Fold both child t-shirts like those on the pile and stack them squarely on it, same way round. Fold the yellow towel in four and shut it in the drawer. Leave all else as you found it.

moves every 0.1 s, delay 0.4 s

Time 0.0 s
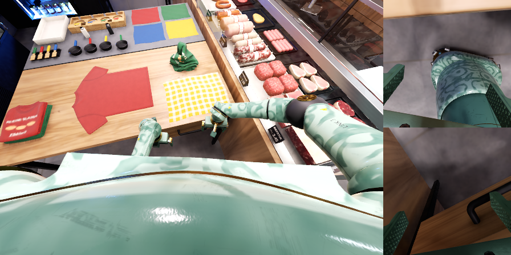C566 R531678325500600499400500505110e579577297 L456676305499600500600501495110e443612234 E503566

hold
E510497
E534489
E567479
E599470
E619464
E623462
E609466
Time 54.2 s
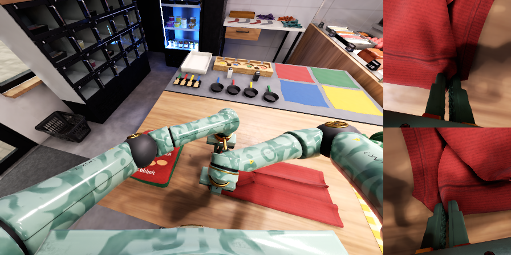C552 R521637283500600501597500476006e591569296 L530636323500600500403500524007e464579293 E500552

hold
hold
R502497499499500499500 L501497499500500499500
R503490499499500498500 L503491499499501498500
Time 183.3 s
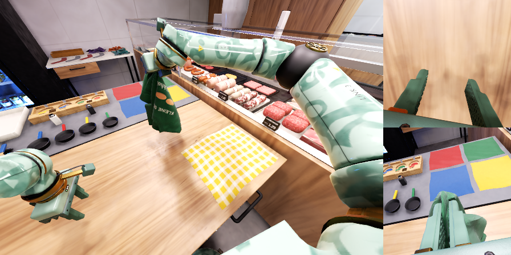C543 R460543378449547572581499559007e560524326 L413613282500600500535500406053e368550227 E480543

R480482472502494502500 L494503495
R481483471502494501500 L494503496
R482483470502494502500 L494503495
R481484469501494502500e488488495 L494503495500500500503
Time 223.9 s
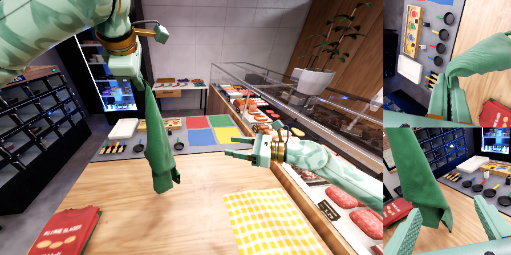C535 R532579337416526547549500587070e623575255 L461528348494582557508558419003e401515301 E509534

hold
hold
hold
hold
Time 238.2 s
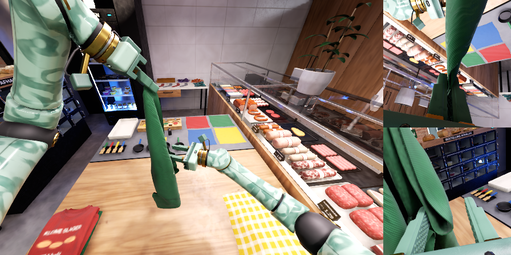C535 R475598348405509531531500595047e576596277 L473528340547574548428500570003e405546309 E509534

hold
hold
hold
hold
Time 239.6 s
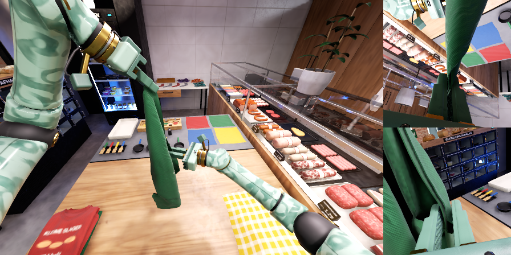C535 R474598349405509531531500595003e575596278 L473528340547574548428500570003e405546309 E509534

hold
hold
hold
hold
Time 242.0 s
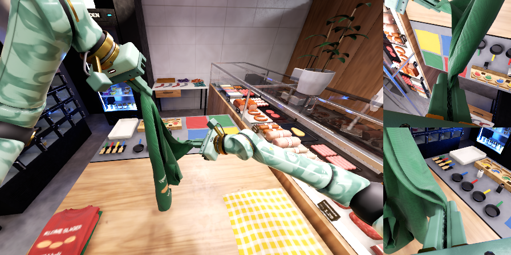C535 R498587349426544551539466586003e600571283 L467532343534577554406530515003e397540305 E509534

R515484500503502490500 L494505502496486495500
R514484500502502490500 L494505502496486495500
R513484500502503489500 L494505502496487494500
R512484500503503489500 L493504501496487494500
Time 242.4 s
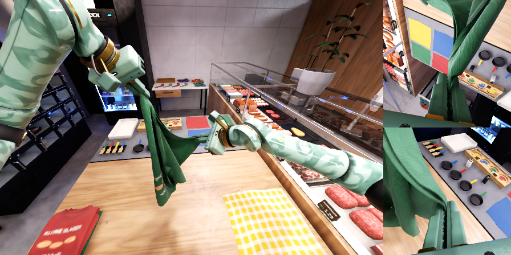C535 R505582350436554556536456583003e603561285 L465534344529578556408539495003e395539303 E509534

R511485500503502489500 L493504501496487495500
R511485499502502489500 L494504502496487495500
R510485499500502490500 L495504503497487495500
R509486499498502491500 L495503503498486495500
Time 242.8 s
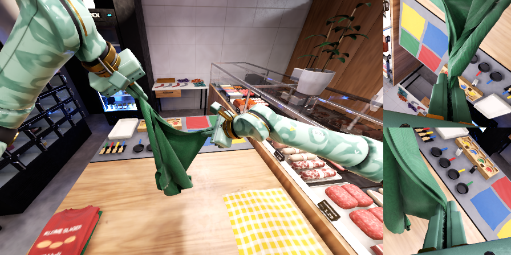C535 R511575350448561560531448579003e604551285 L462537345524579556415545473003e392538301 E509534

R508486500498502492500 L494503502498486494500
R508486499498502491500 L494504502498487494500
R508486499498502491500 L494503503499487495500
R508485499498502491500 L494503503499486495500
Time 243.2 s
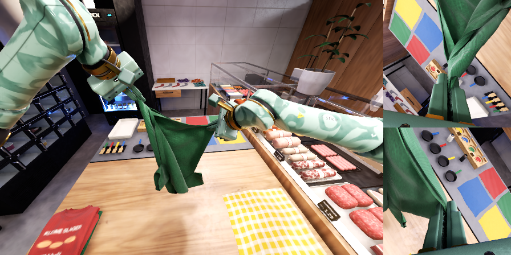C535 R516568350460566563524441577003e604541286 L459539347520580556426550454003e391537300 E509534

R508485499498501491500 L495503503498486494500
R508485499498501491500 L494503503498486494500
R507485499498502492500 L494503503498486495500
R507485499499502492500 L494503504498487495500
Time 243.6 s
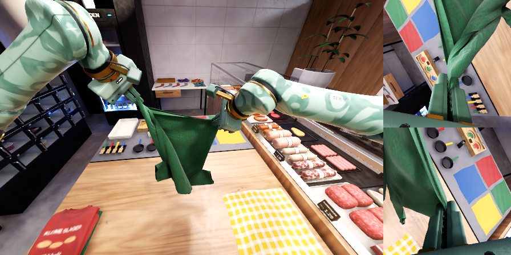C535 R520562350471573562519441578003e601531287 L457540348515580558442555439003e390536299 E509534

R507484499499501491500 L494504504498487494500
R507484499498501491500 L494503503499486494500
R505485499498502491500 L494503503499486495500
R505485499498502491500 L494503504498487495500
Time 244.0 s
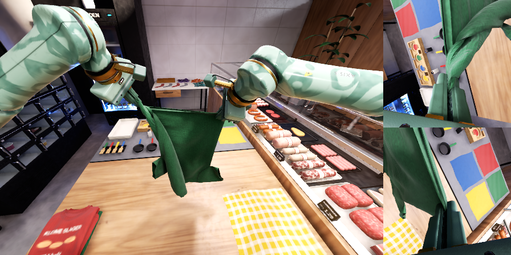C535 R523556350483578560513441580003e598522286 L454542350510581559462557427003e389534298 E509534

R504487499498501493500 L495502503498489496500
R503490500499501495500 L497501502499492497500
R502495499
L499500499
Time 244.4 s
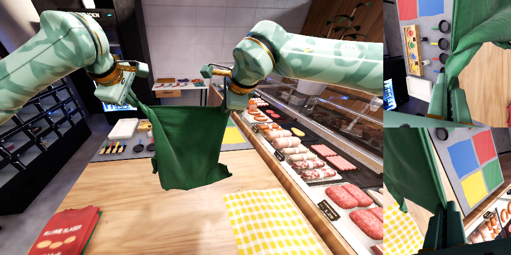C535 R526549350495581559507442581003e593513286 L451544352505581558483558420003e389533298 E509534

hold
hold
hold
L500499500
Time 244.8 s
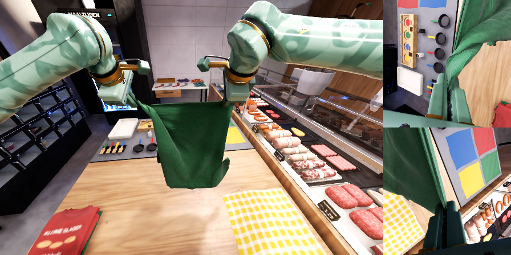C535 R527545350502582557504443582003e590509285 L450545353502582557496557418003e389533298 E509534

hold
hold
hold
hold
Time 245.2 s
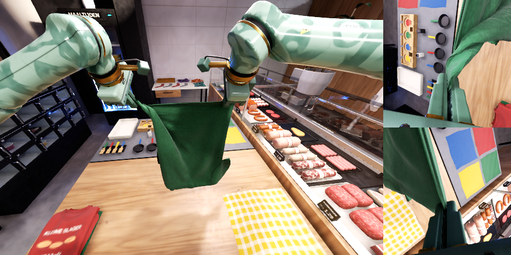C535 R527545349502582557504443582003e590509285 L450545353502582557495557418003e388533297 E509534

hold
hold
hold
hold
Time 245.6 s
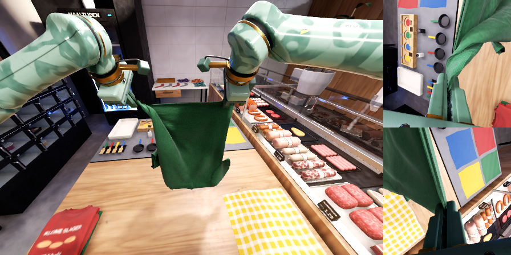C535 R527545349502582557504443582003e590509285 L450545353502582557495557418003e389533297 E509534

hold
hold
hold
hold
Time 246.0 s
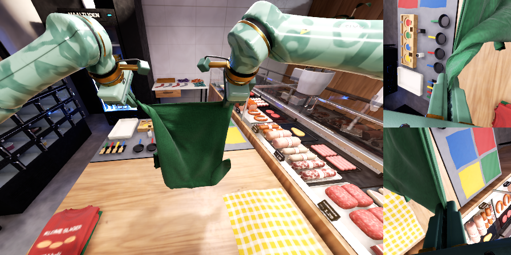C535 R527545349502582557504443582003e590509285 L450545353502582557495557418003e389533297 E509534

hold
hold
hold
hold
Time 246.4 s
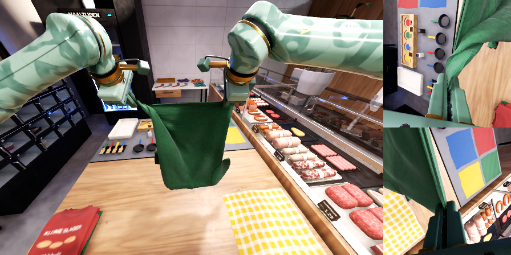C535 R527545349502582557504443582003e590509285 L450545353502582557495557418003e389533297 E509534

hold
hold
hold
hold
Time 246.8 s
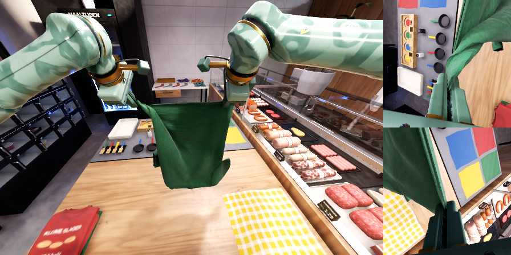C535 R527545349502582557504443582003e590509285 L450545353502582557495557418003e389533297 E509534

hold
hold
hold
hold
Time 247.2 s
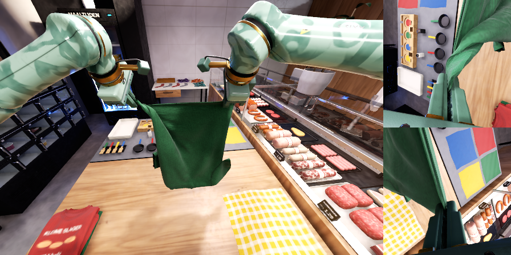C535 R527545349502582557504443582003e590509285 L450545353502582557495557418003e389533297 E509534

hold
R500500501499499499500 L500498498499501497500e499505500
R499502503498497498500 L501496496498502494500
R498504505497496497500 L501496494497505492500
R497505506496495497500 L502494491497508490500
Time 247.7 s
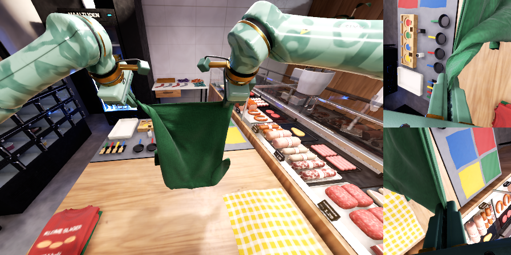C535 R527545349502582557504443582003e590509285 L450545353502582557495557418003e389533297 E509534

R497505506495493496500 L503493489498510491500
R497505507494493496500 L504494489499512493500
R497504507495493497500 L504494489501514496500
R497504507496493497500 L503494489504514499500
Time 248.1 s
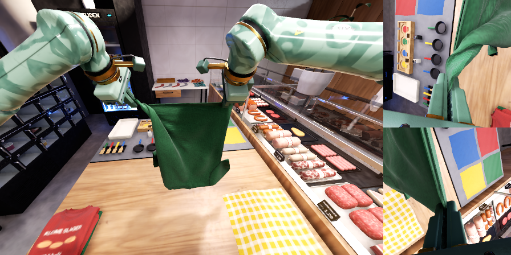C535 R527546351502584555499445584003e588509286 L450544351511583555496555417003e387535296 E509534

R498504507496493497500 L504495489505513502500
R498504506496493497500 L504496489505513504500
R498504505496494497500 L504496490505513506500
R498503505497495497500 L503497491505512507500
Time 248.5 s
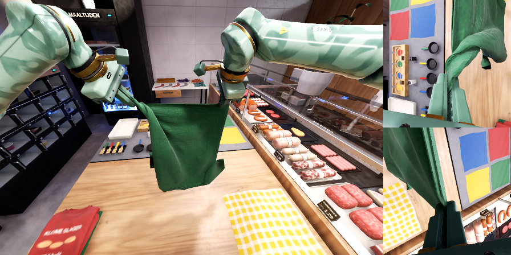C535 R525549354501588548488453587003e584510288 L452541347529582550486555418003e383538293 E509534

R498502505498495498500 L503498491506512507500
R499503505498495498500 L504498491506512507500
R499503505498495498500 L504498492506511507500
R499503504498495498500 L504498492506511508500
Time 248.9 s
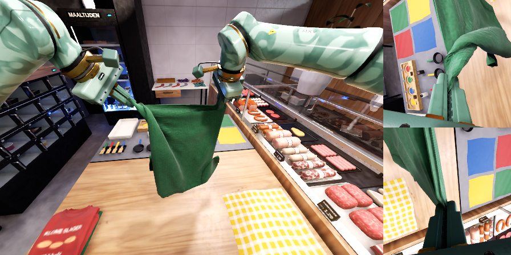C535 R524551357501591542477460588003e580510290 L454540342534580550467560427003e381539291 E509534

R499503504498495497500 L504499492505512508500
R499503504498495497500 L504499493505511508500
R499503504498495498500 L505499493506511508500
R499502504498495498500 L505499492506511509500
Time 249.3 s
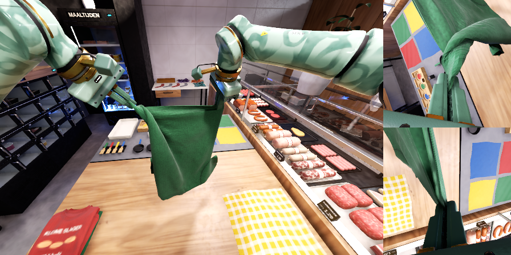C535 R523552360500592538469464588003e577511291 L455539339534579551448561440003e382539291 E509534

R500502504499496498500 L505499492505511509500
R500503504499496498500 L505499492505511509500
R499503504499495498500 L504499493505510509500
R499502503499495498500 L504500493505510509500
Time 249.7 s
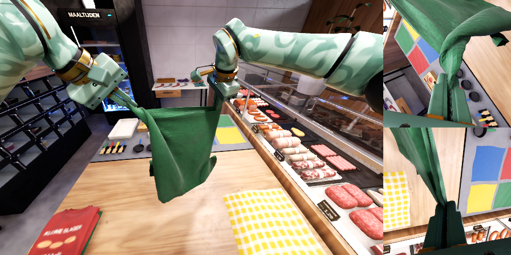C535 R523554362501594535460468586003e574512292 L457539336533579552431558456003e383539292 E509534

R499502503499496498500 L504500493505511509500
R499502503499496498500 L504499493505510509500
R499502503499497498500 L503499494504508508500
R500501502499498499500 L503500496502506505500
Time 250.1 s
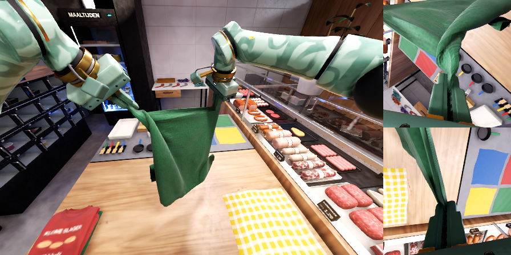C535 R522555364501594533454471584003e571513293 L459539333530579554418550472003e384538294 E509534

R500500501500499499500 L502500498501503503500
hold
hold
R501500499
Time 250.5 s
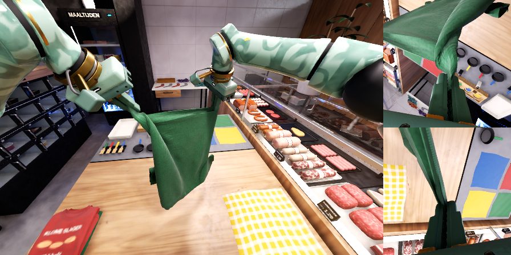C535 R522556365502595531448474581003e568514294 L461539330527579555409540488003e386536296 E509534

hold
hold
hold
hold
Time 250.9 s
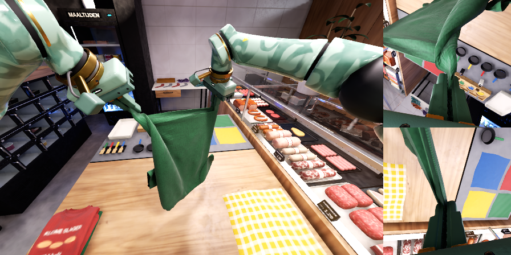C535 R522556366502595531447475581003e567514294 L462539330526579556408537491003e387536296 E509534

hold
hold
hold
hold
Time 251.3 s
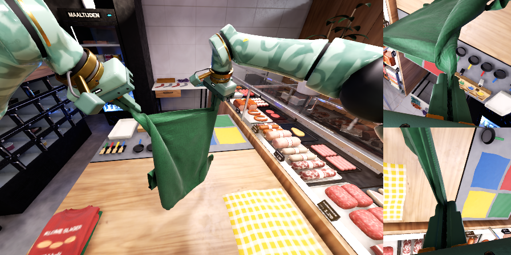C535 R522556366502595531447475581003e567514294 L462539330526579556408537491003e387536296 E509534

hold
hold
hold
hold
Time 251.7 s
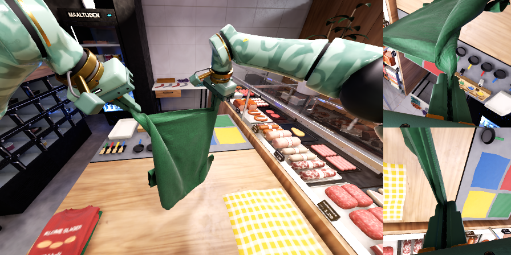C535 R522556366502595531447475581003e567514294 L462539330526579556408537491003e387536296 E509534

hold
hold
hold
hold
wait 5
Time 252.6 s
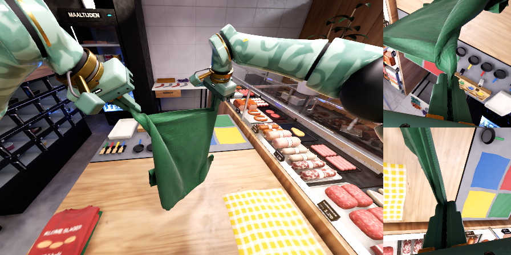C535 R522556366502595531447475581003e567514294 L462539330526579556408537491003e387536296 E509534

hold
hold
hold
hold
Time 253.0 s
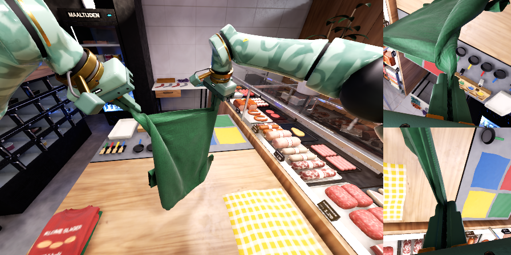C535 R522556366502595531447475581003e567514294 L462539330526579556408537491003e387536296 E509534

hold
R500500501500498500500 L501499497501503502500
R500500501500497499500 L502499496502506504500
R500500502499497499500 L504500495502508507500
R499500503499496499500 L505501493503509509500
R499501503499495499500 L506501493504510510500
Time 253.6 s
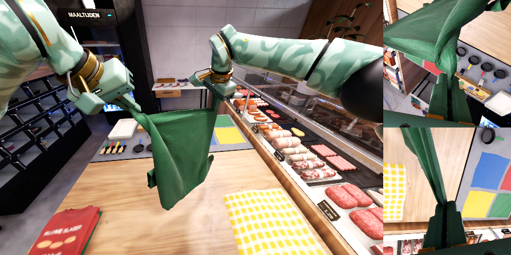C535 R522556366502595531447475581003e567514294 L462539330526579556408537491003e387536296 E509534

R499501502499496498500 L506500493504511510500
R499501502499496498500 L506500493503511510500
R499501503500495498500 L505501494503511510500
R500501503500496498500 L505501494504511510500e509498506
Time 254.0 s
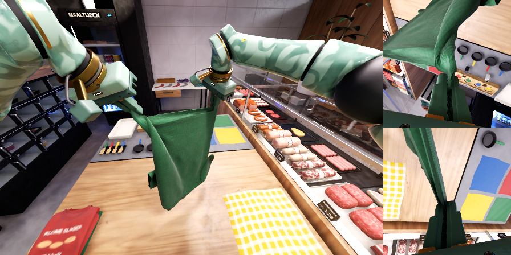C535 R521557367501596529442477578003e565514294 L464539328524579556404527504003e388535298 E509534

R500500503499496499500 L506501494503510510500e509498507
R500500503499496499500 L506501494503510510500
R499501502500496498500 L506501494503511510500e507492503
R499501502500496498500 L506501494503510510500e505488501
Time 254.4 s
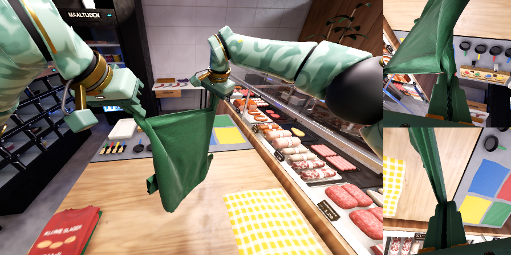C535 R521557368502596528436479574003e563515295 L466540326521579557403511522003e392533300 E509534

R500500502500496499500 L506501494503510510500e507489502
R500500502500496499500 L506501494502511510500e506491502
R500500502500496499500 L506501495502511510500e506488500
R500500502500496499500 L506501495502510510500e507490502
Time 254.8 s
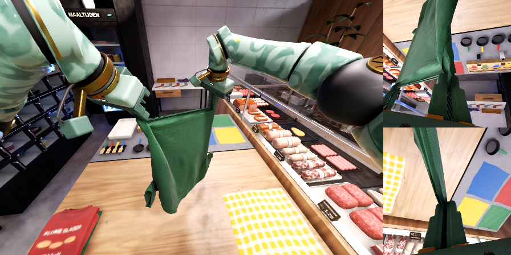C535 R520557369502596527431481570003e559515295 L469540323518580558407494537003e395531302 E509534

R500500502500496499500 L506501494502510510500e507490502
R500501502500496500500 L506502494502511510500e506487499
R500500502501496500500 L506502494502511510500e506489500
R501500501501497500500 L506501495502510511500e510491503
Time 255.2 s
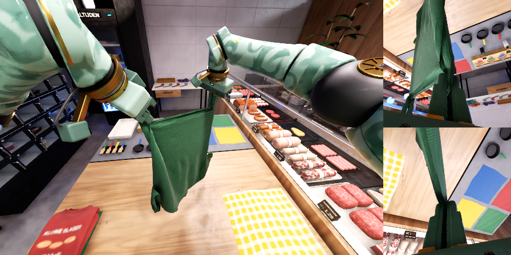C535 R520558370501596527427483566003e558516295 L472541321515580558417478551003e398526303 E509534

R501500501500497500500 L506502495501510511500e510491503
R501500502500496500500 L506502495501510511500e508489501
R500499502500496499500 L505503495501510510500e508490500
R500499502500497499500 L505502494500510510500e509490500
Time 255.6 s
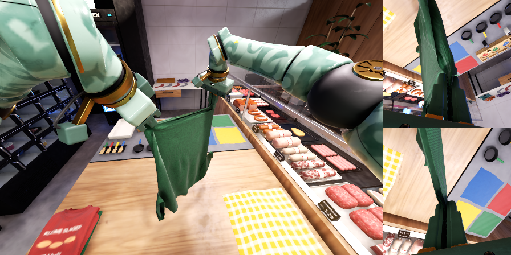C535 R520558371500596527423483561003e557517295 L475542319511580559430464562003e401522304 E509534

R501499502501497500500 L504502494500510511500e509489500
R502499501501497500500 L505503494499510511500e510489500
R502498501500497500500 L506504494499510511500e510489500
R502498502500497500500 L505504494499510511500e510489499
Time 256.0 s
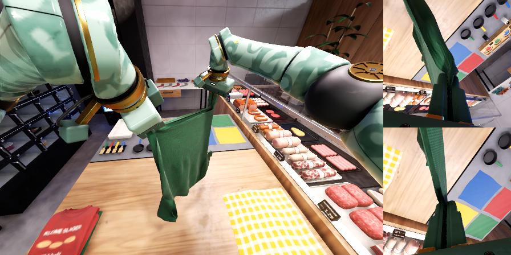C535 R520558372499596526420483557003e556517295 L477543317507580559448453571003e405517305 E509534

R501498502500497500500 L504504494499510511500
R501498502501497500500 L504504494498510511500
R502498502501498499500 L504504494498509510500e511492500
R503498502500498499500 L504503495498507508500e508492499
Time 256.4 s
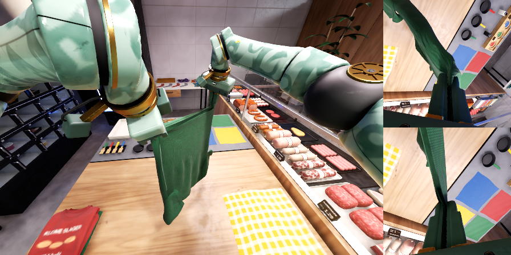C535 R520558373497596526417483554003e556518296 L480545315502582558468446578003e410513305 E509534

R502498501 L503502496499505506500e505493499
L501501497499503503500e503496499
hold
hold
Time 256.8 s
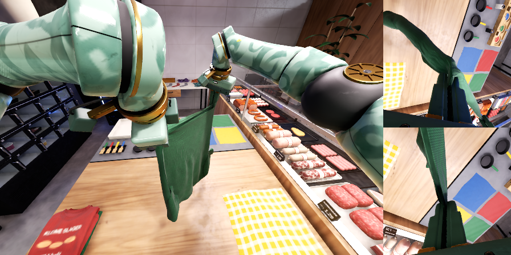C535 R521557374496596526415483550003e555518295 L482547313497583556488444582003e415510305 E509534

hold
hold
hold
hold
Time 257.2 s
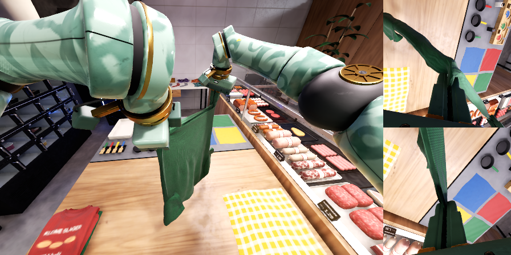C535 R521557374496597526415483550003e554518296 L482548313495583555494444583003e416508305 E509534

hold
hold
hold
hold
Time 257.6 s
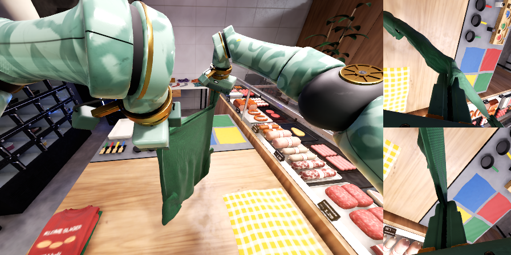C535 R521557374496597526415483550003e554518296 L482548313495583555494445583003e416508305 E509534

hold
hold
hold
hold
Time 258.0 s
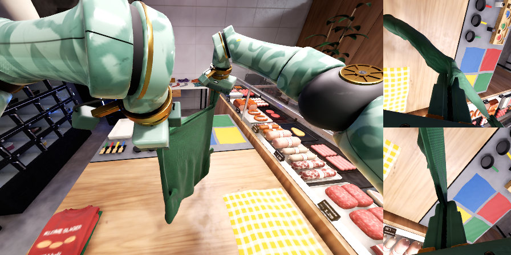C535 R521557374496597526415483550003e554518296 L482548313495583555494445583003e416508305 E509534

hold
hold
hold
hold
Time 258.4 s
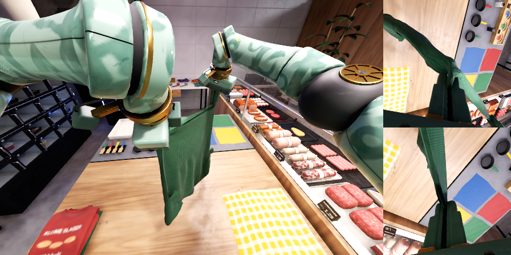C535 R521557374496597526415483550003e554518296 L482548313495583555494445583003e416508305 E509534

hold
hold
hold
hold
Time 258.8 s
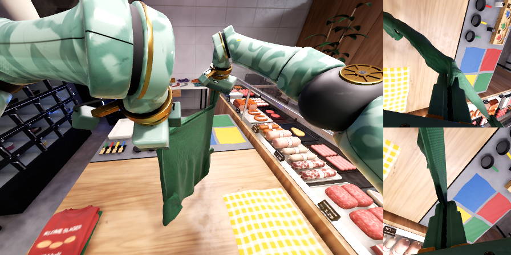C535 R521557374496597526415483550003e554518296 L482548313495583555494445583003e416508305 E509534

hold
hold
hold
hold
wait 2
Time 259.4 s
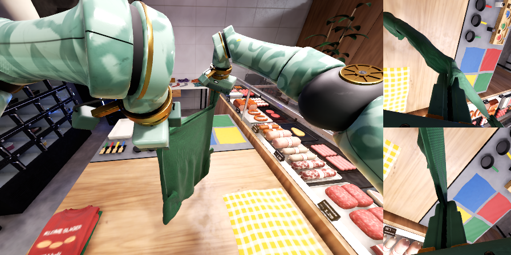C535 R521557374496597526415483550003e554518296 L482548313495583555494445583003e416508305 E509534

hold
hold
hold
hold
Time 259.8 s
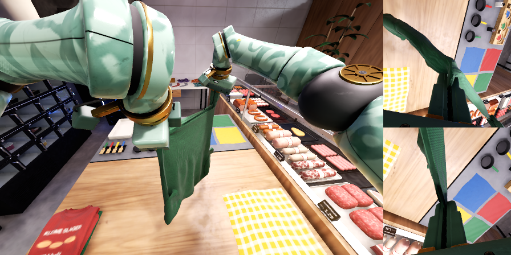C535 R521557374496597526415483550003e554518296 L482548313495583555494445583003e416508305 E509534

hold
hold
hold
hold
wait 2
